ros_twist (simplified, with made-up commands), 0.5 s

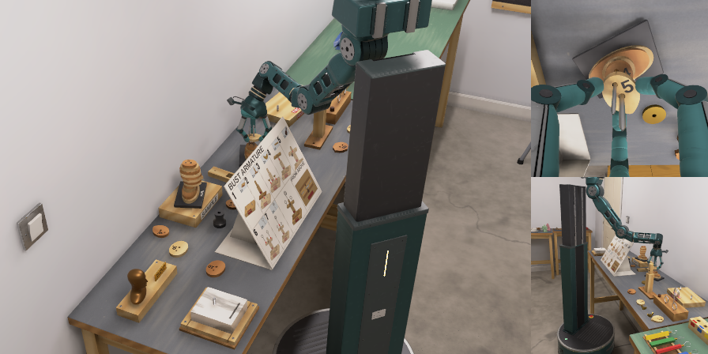R 531 158 95, 0 0 -100, 25 -97 0, 41, tips 0 -29 151, 25 15 151, -25 14 151. Base. Camera -1429 841 1409, 76 -28 -58, -35 -94 0

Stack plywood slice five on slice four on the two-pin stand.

twist: {linear: {x: 0.001, y: 0.000, z: -0.043}, angular: {x: 0.00, y: 0.00, z: 0.00}}
gripper: {position: 0.027}
thumb: {thumb_x: 0.000, thumb_y: -0.011, thumb_z: 0.002}
index: {index_x: 0.016, index_y: 0.008, index_z: 0.006}
middle: {middle_x: -0.014, middle_y: 0.002, middle_z: 0.004}
cmd_vel: {linear: {x: 0.000, y: 0.000}, angular: {z: 0.000}}
